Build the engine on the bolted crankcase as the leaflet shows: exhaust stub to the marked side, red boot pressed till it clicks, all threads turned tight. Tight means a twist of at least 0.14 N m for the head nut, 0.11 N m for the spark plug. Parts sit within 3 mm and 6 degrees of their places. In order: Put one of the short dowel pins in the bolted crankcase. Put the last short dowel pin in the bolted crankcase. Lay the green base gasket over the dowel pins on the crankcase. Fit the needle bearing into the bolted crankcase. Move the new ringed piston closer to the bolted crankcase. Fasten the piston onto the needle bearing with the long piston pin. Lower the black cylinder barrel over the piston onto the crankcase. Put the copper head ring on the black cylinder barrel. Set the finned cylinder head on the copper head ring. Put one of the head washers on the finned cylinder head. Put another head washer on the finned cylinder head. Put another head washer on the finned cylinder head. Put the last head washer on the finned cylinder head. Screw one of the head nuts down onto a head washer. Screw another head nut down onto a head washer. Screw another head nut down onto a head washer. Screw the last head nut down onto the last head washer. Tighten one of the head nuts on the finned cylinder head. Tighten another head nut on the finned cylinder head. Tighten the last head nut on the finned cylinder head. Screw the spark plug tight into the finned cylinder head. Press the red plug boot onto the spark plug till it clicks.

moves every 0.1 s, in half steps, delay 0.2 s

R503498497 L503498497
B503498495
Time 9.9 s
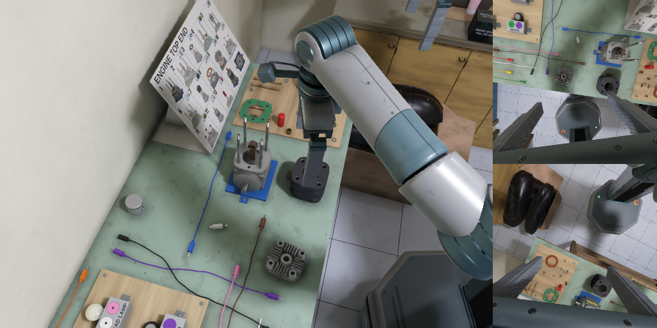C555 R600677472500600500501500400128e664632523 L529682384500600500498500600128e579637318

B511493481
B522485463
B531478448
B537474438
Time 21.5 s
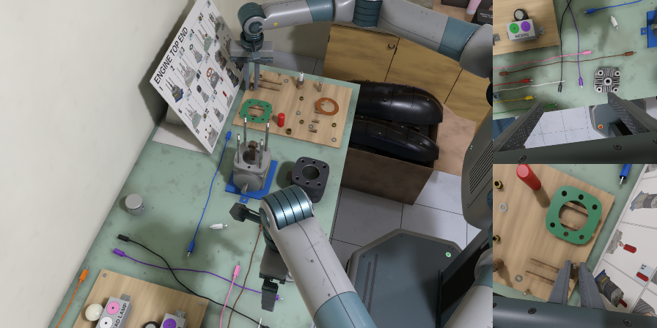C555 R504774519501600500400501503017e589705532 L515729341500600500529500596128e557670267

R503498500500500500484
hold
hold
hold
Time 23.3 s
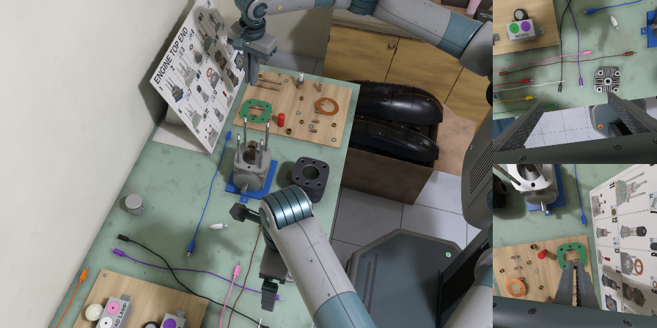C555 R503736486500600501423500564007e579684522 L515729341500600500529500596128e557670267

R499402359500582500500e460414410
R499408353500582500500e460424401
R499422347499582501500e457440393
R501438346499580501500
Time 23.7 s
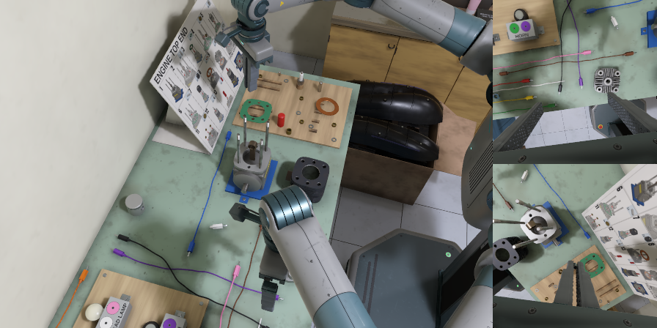C555 R503721466500600501455500589007e574672512 L515729340500600500529500596128e557670267

R499468353500574500500
R501498366500568500500
R501542391500558500500
R501580417499550501500
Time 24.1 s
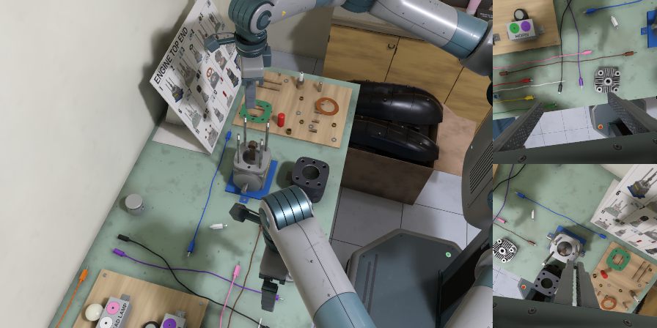C555 R502712438501600501502499600007e566663491 L516729340500600500529500596128e557670267

R501618448499536501500
R503644472499524501500
R503646489
R503632497
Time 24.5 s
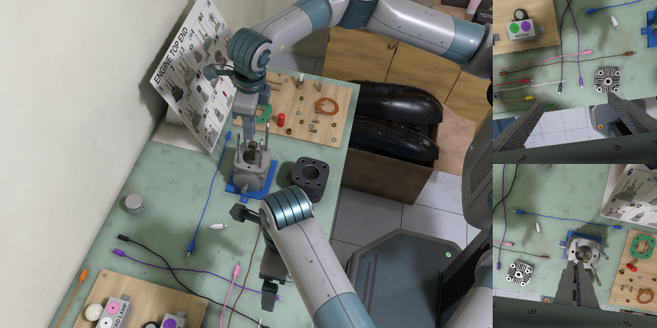C555 R502729427501600500526499597007e563671486 L515729341500600500529500596128e557670267

R504600501
R504570501
R504538501
hold
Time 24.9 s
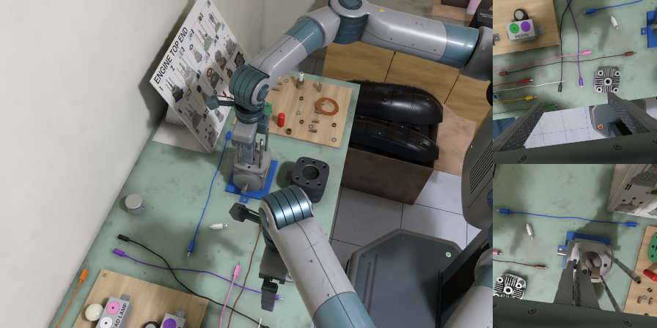C555 R502748426500600500528500596007e562682487 L515729341500600500529500596128e557670267

hold
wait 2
R503500503
R503504503
R503508503
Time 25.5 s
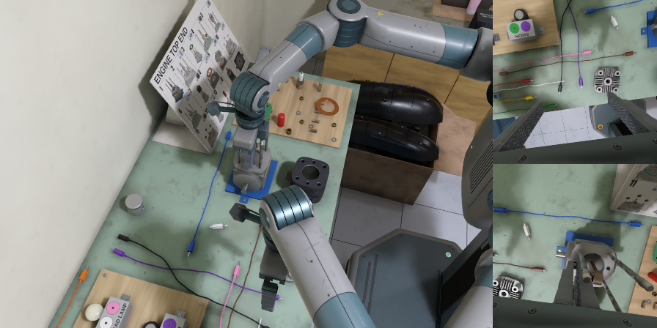C555 R502750426500600500528500596007e562683488 L515729340500600500529500596128e557670267

R503514503
R501518501
R503524500
R503530503
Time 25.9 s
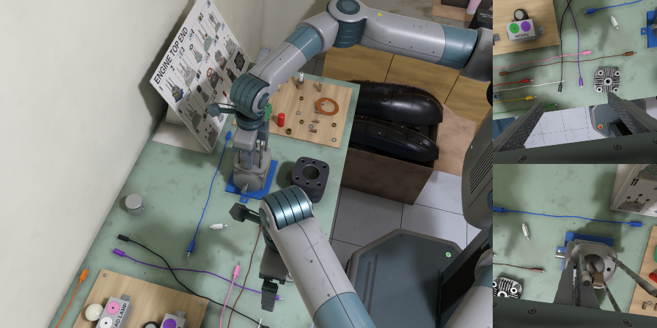C555 R502752426500600500528500596007e562684488 L516729340500600500529500596128e557670267

R503532503
R503526503
hold
hold
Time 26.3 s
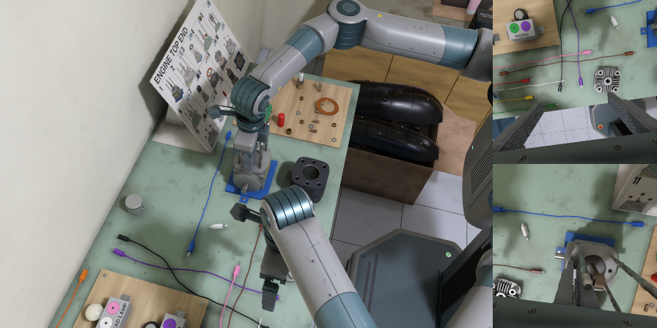C555 R502754426500600500528500596007e561685488 L516729340500600500529500596128e557670267

R503518503
R503510503
R503504503
R503498503
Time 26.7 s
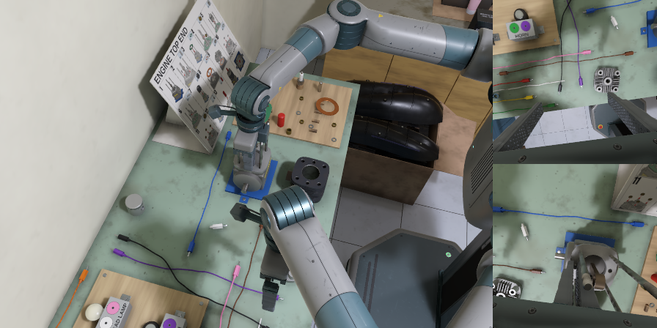C555 R502754426500600500528500596007e561685488 L516729340500600500529500596128e557670267

hold
R503498503500500500510
R503498503500500500507
hold
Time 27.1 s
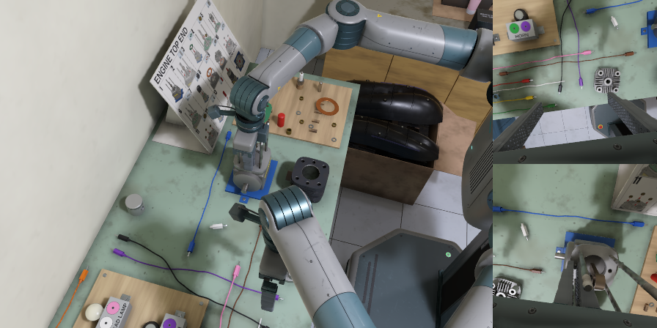C555 R502754426500600500528500596017e561685488 L515730340500600500529500596128e557670267

hold
R503494500
R503478500
R503454500
R503414500
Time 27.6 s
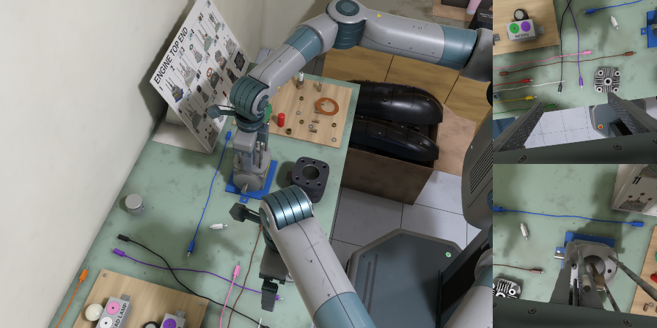C555 R502753427501600500528500596014e561685488 L515729340500600500529500596128e557670267

R504382501
R504360504
R507360513500496500500
R510378532500488500500
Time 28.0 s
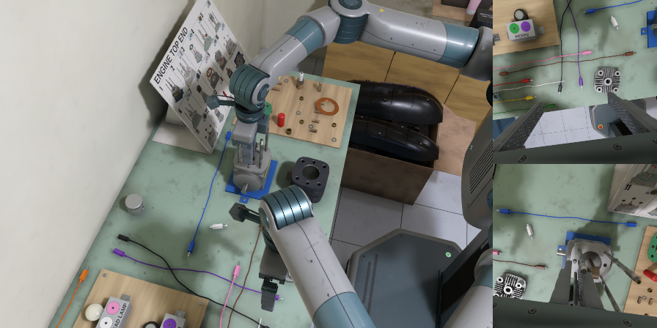C555 R502740427500600500528500596014e562675487 L515729341500600500529500596128e557670267

R516406558500476500500
R525442595500462500500
R532472624500450500500
R536502645500438500500
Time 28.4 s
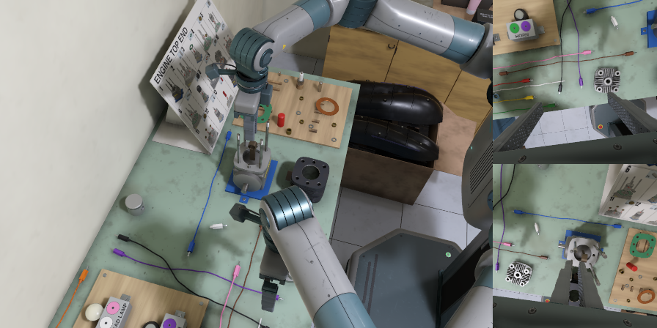C555 R503720432500600500520500598014e566666492 L515729340500600500529500596128e557670267

R539522654500432500500
R540542655500428500500
R540554653501426499507
R539562651501424499500
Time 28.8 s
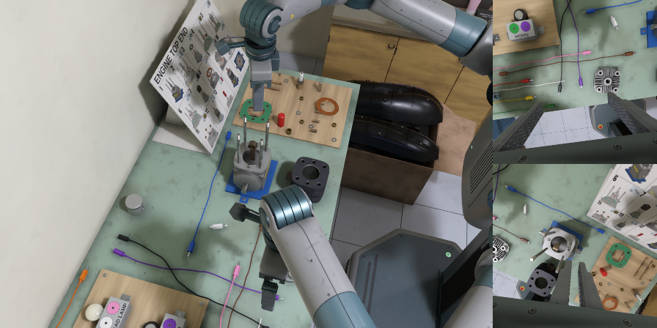C555 R509721455500600500485500599014e575670512 L516729341500600500529500596128e557670267

R539568648501424499500
R538572647500424500500
R537576644500424500500
R536580643500424500500
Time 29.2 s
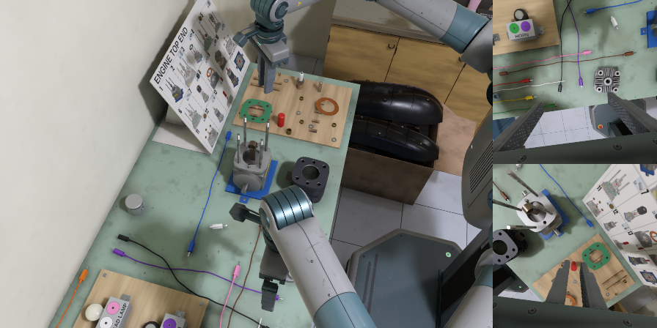C555 R515731480500600500445500584021e586679529 L515729340500600500529500596128e557670266

R536582643500426500500
R536586640500426500500
R535588638500426500500
R533590634500428500500
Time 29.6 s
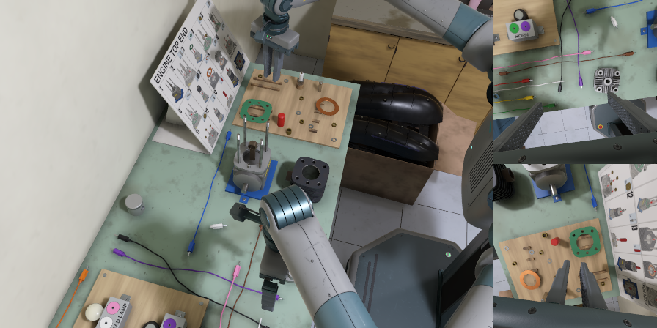C555 R520745504500600500415500553021e598687542 L516729341500600500529500596128e557670266

R535592630503434500500e554540536
R532586616503446500500e547532529
R526578599501460501500
R519562569500476500500
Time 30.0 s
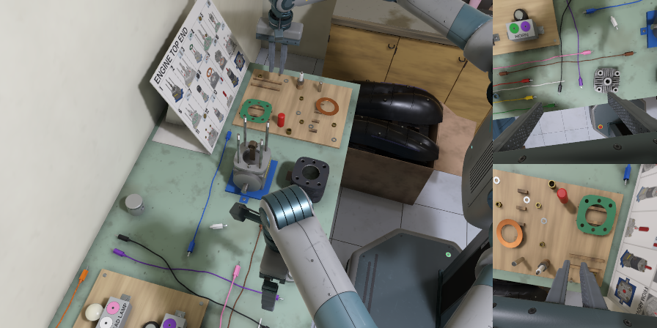C555 R525760526500600500401500516021e609694549 L516729341500600500529500596128e557670267

R512546545
R507526521 L501498499
hold
hold
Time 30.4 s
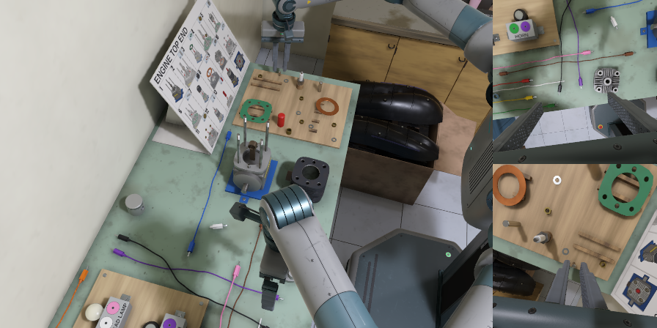C555 R528770537500600499400500502021e612698551 L516729341500600500529500596128e557671267

hold
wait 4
R500496497
hold
hold
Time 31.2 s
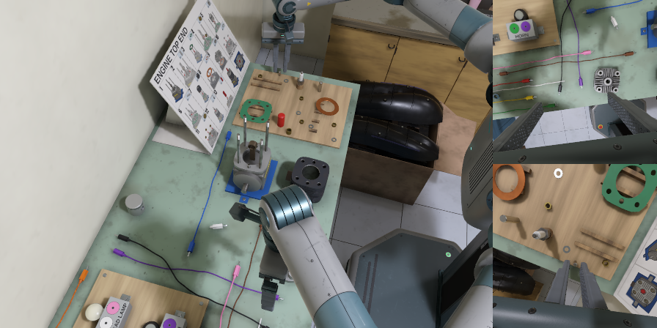C555 R528771538500600500400500502021e613698551 L515729341500600500529500596128e557671267

hold
R503506500500500500496
R503514500
R501520499
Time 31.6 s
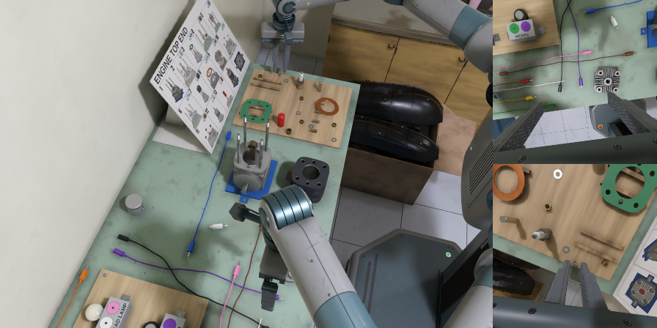C555 R528771538500600500400500502017e612698551 L515729341500600500529500596128e557671267

R501518499
hold
hold
R503500500
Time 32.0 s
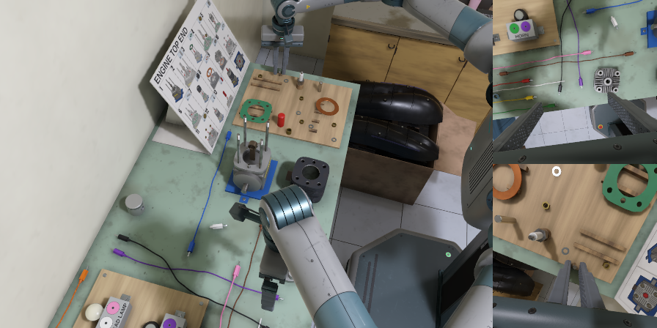C555 R528774538501600500400501502017e612700551 L515729341500600500529500596128e557671267

R503500500501500501484
hold
hold
hold
hold
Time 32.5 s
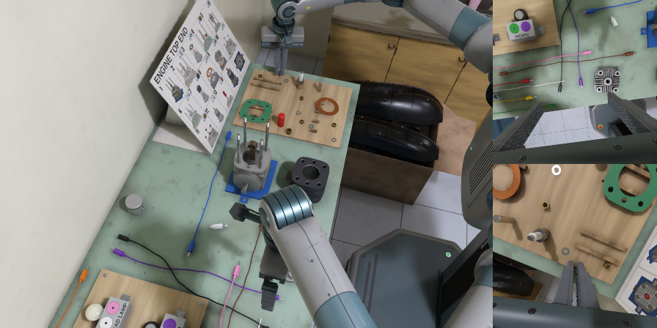C555 R528775537500600500400500502007e612700551 L515729341500600500529500596128e557671267

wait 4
R501500501
hold
hold
hold
R501484499
R500468492500498500500
R494450466500492500500
R488440438500482500500
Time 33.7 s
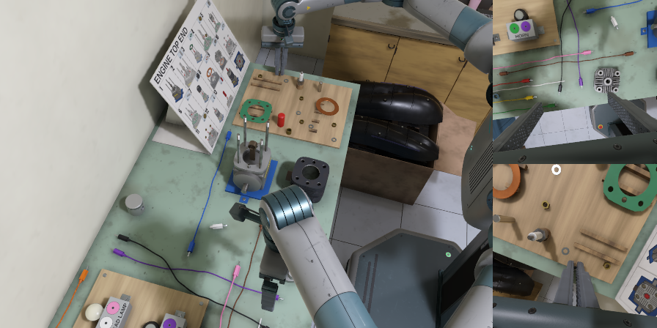C555 R528774538500600500400500502006e612699551 L515729341500600500529500596128e557671267

R480438401500464500500
R474440376499450499500
R471446359499440499500
R471452353499434499500
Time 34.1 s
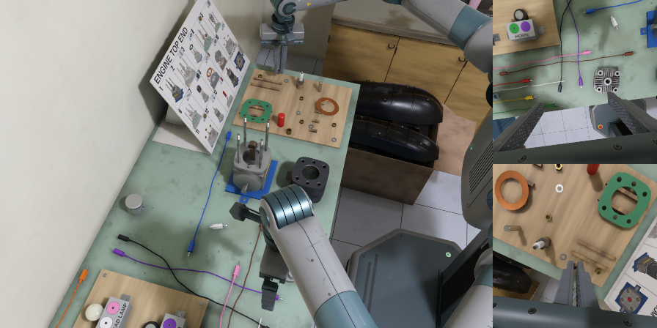C555 R526765527500600501401500490006e607695548 L516729341500600500529500596128e557671267

R471458350500432500500
R470462349500432500500
R468464347499432501500e419480428
R468468347497432500500e416482420
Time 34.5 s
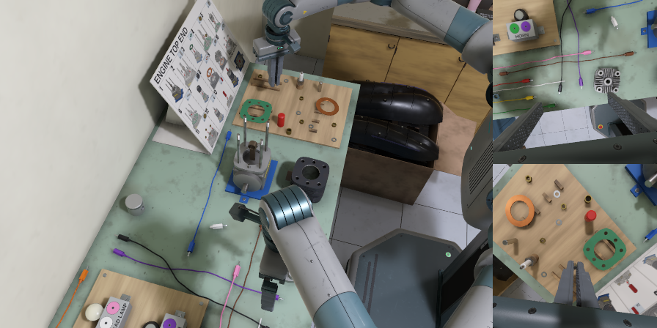C555 R520757503500600501411501454006e595692539 L515729341500600500529500596128e557671267

R468472347497430500500e419482414
R468476347500432500500
R468480350500434500500
R468482353499438501500
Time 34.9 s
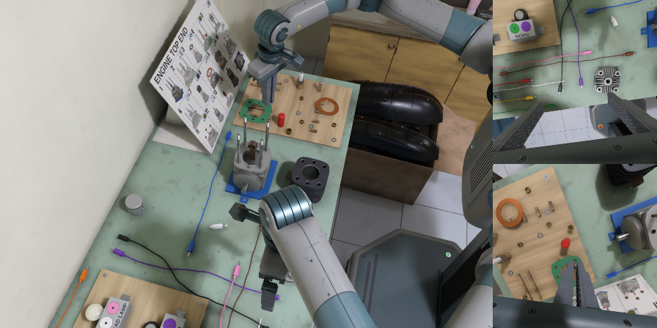C555 R515752478501600500436500423006e582689526 L515729340500600500529500596128e557670266

R472488366499448501500
R477494384499460501500
R483500415
R487502442499488501500
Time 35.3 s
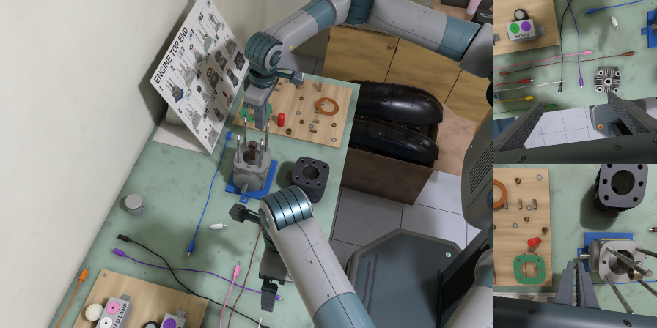C555 R510750456501600500462500407006e573688513 L515730340500600500529500596128e557670267

R494502469
hold
hold
hold
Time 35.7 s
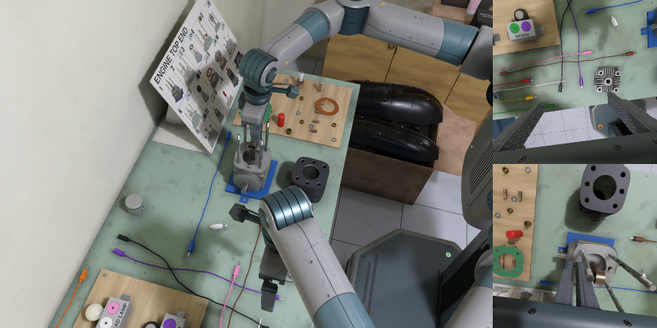C555 R507750444500600500473500404006e568688504 L515729340500600500529500596128e557670267

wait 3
R503498503
hold
R503498503
hold
hold
R503500503
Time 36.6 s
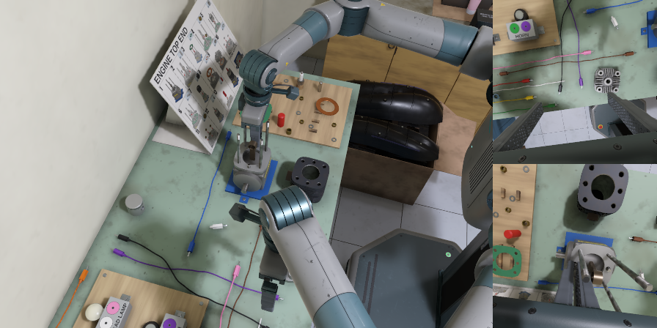C555 R507750444500600500472500404006e568688504 L515729340500600500529500596128e557670267

R504504501501500501500
R504510501
R503514500
R503520500
R501522501
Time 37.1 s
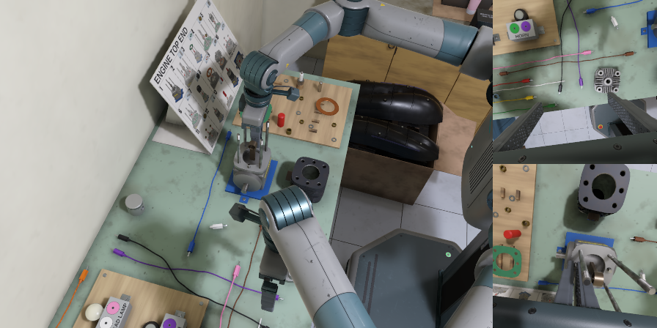C555 R507752444500600500472500404006e568689504 L515729340500600500529500596128e557670267

R503530503
R503532503
R503530503
hold
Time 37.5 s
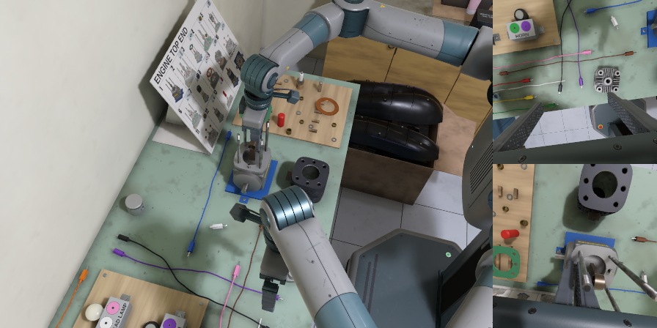C555 R507753444499600500472500404006e568690504 L516729340500600500529500596128e557670267

hold
R503518503
R503510503
R503504503
R503500503
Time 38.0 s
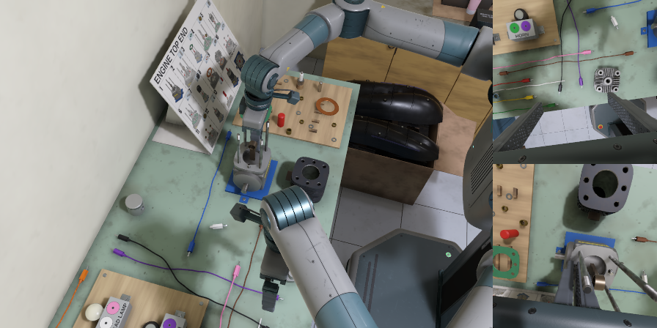C555 R507754444499600500473500404006e568690504 L516729340500600500529500596128e557670267

R503498503
R503498503500500500510
R503498503500500500507
hold
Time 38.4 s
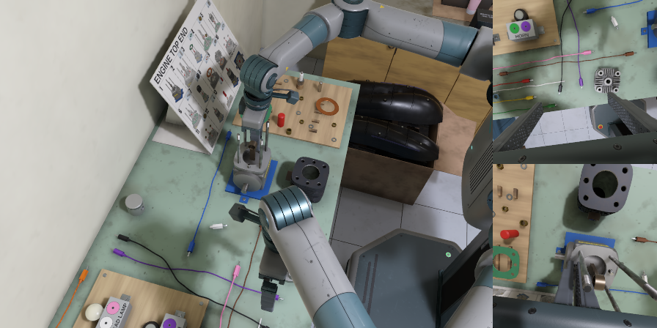C555 R507754444500600500473500404006e568690504 L515730340500600500529500596128e557670267

hold
R503496500
R503486500
R504476504
R509470523
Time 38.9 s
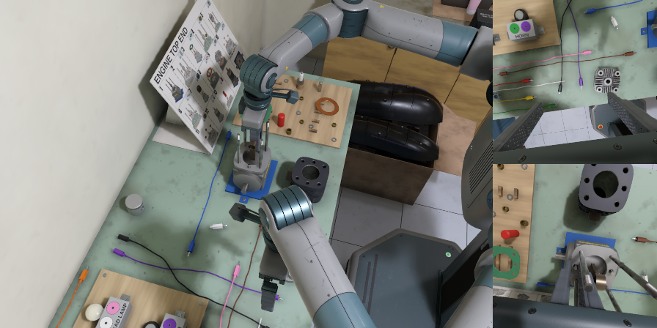C555 R507754444500600500472500404013e568690504 L515729340500600500529500596128e557670267

R514474551500500500524
R520484590
R523498624500502500540
R519518648500502500540
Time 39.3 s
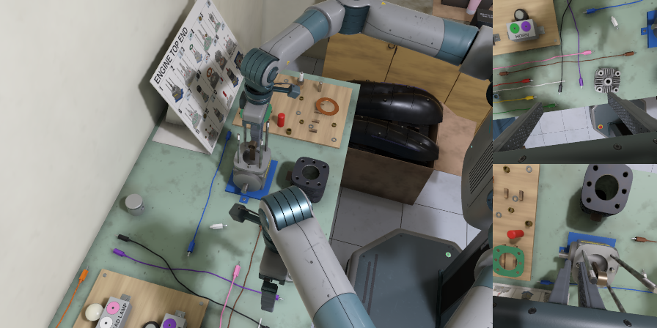C555 R508749448500600500473500404038e570687509 L515729340500600500529500596128e557670267

R514542657500500500540
R504566653500500500533
R496584643
R492592622
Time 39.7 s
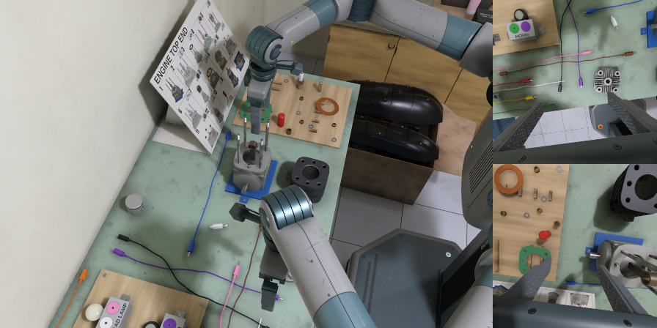C555 R510753472500600500472500404110e580691524 L515729341500600500529500596128e557670267

R489590599500500500500
R490574569
R493554544
R499530521
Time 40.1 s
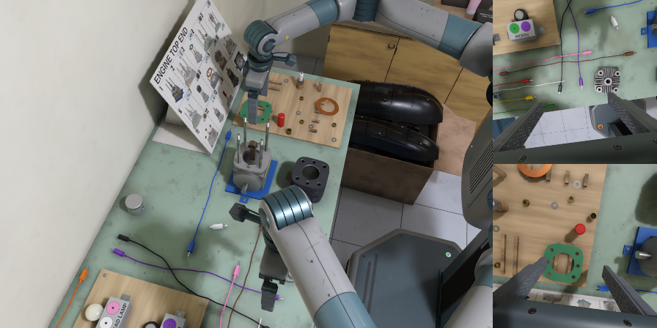C555 R509768491500600500472500404110e585699530 L515729340500600500529500596128e557670266

hold
hold
R501500501
hold
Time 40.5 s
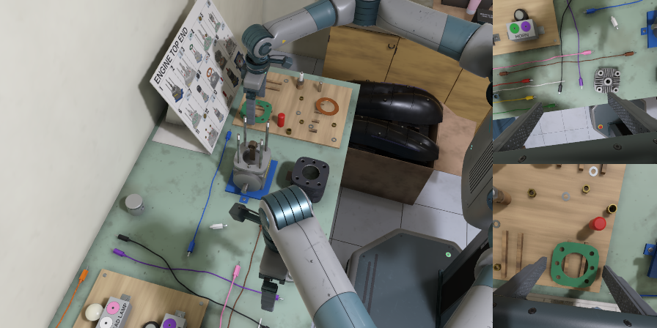C555 R508773495500600500472500404110e586701530 L515729340500600500529500596128e557670266

hold
R500506500500500500492
R500510500
R500512500
R501508501
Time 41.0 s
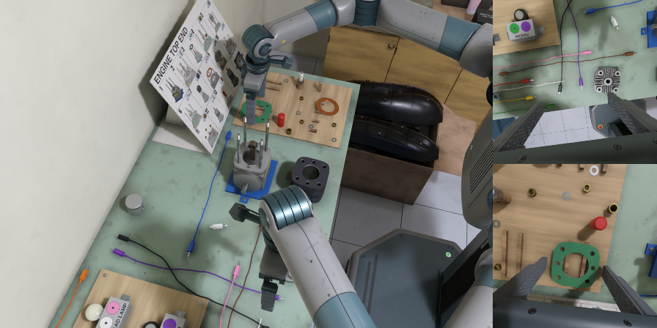C555 R508774495500600500472500404102e586701530 L515729340500600500529500596128e557670267

hold
R503500500
R503498500500500500488
hold
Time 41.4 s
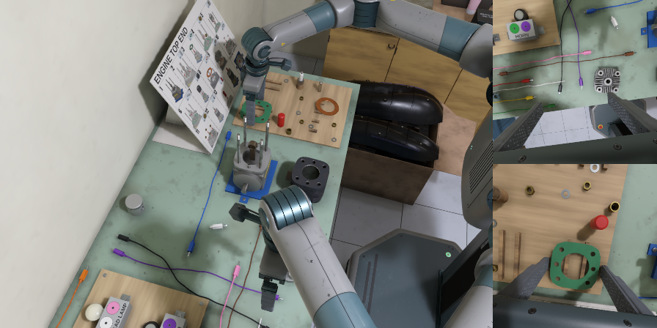C555 R508776495500600500472500404102e586702530 L515729340500600500529500596128e557670267

hold
hold
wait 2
R501480499
R503458494
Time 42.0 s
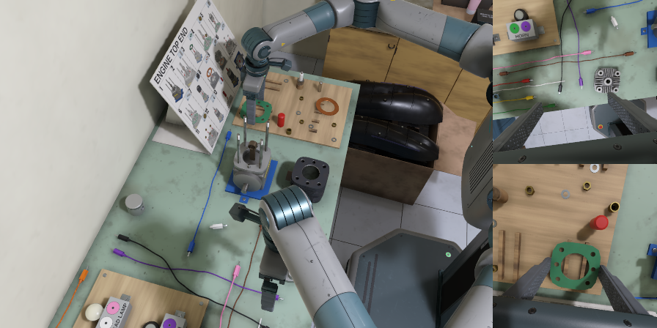C555 R508776495500600500472500404094e586702530 L515729340500600500529500596128e557670267

R501424482
R503396466
R501372448
R498356434
